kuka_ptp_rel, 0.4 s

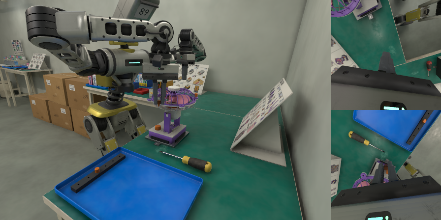R joints 117 43 -104 105 110 -91 101, 419 -176 218, -1 0 -100, -67 -74 1, 12. L joints 104 56 -72 132 -64 106 -37, 289 191 244, 0 1 -100, -88 47 0, 0. Torso joints 324. Base. Camera 769 -602 375, -57 75 -33, 79 61 3

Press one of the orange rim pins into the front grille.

R: PTP_REL {A1 0.08, A2 -14.47, A3 2.88, A4 -13.81, A5 3.19, A6 -2.22, A7 -2.62}
R: GRIP(0.3)
L: PTP_REL {A1 3.05, A2 -8.73, A3 -2.68, A4 -2.26, A5 0.83, A6 -3.03, A7 -10.20}
L: GRIP(0.2)
